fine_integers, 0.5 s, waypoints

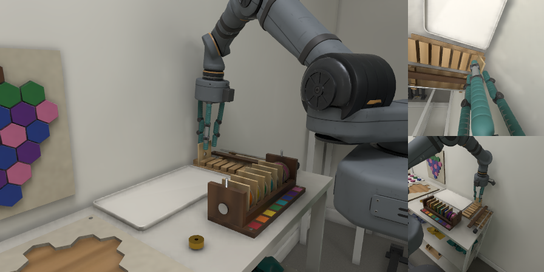R 598 -85 78, 11 0 -99, 49 87 5, 35. Base. Camera 53 609 308, 61 -76 -23, -78 -63 0
59771,-8486,7762,7654,29373,378,3514,0,0,0

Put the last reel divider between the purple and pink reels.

59782,-8490,7765,7648,29369,377,611,-1,42,1
